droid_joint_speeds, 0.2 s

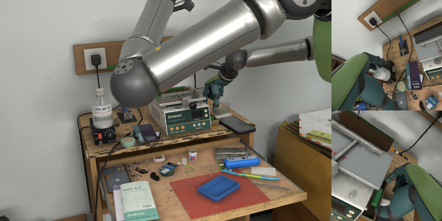R joints 60 -7 -87 63 26 -62 79, 576 190 824, -2 15 -99, 100 9 0, 39, tips 15 10 125, 15 84 126, 6 44 74, -10 40 66, -21 39 59. L joints -4 63 18 128 47 -92 44, 429 439 1035, 0 0 -100, -92 -39 0, 96, tips 15 12 123, 21 -106 124, 4 -106 125, -13 -107 122, -28 -104 102. Camera -588 626 1265, 92 -21 -34, -24 -97 -4

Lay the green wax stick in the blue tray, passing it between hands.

[-0.01, -0.04, -0.03, -0.07, -0.02, -0.01, -0.02, 0.58, 0.000, 0.000, 0.000, 0.000, 0.000, 0.000, 0.000, 0.000, 0.000, 0.000, 0.000, 0.000, 0.000, 0.000, 0.000, 0.00, 0.00, 0.00, 0.00, 0.00, 0.00, 0.00, 0.00, 0.000, 0.000, 0.000, 0.000, 0.000, 0.000, 0.000, 0.000, 0.000, 0.000, 0.000, 0.000, 0.000, 0.000, 0.000]
